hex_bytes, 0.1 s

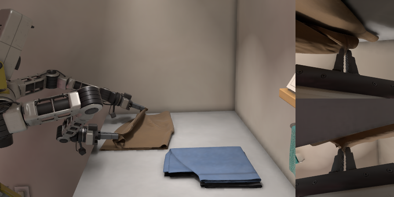R -155 519 1437, 98 14 15, -15 0 99, 7. L -50 509 1817, 88 43 22, -24 0 97, 7. Base. Camera 1350, -1 24 97, 100 4 0

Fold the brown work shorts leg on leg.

8008047FA7FE8127FE92D8048087FA7FA8157FA932800800800
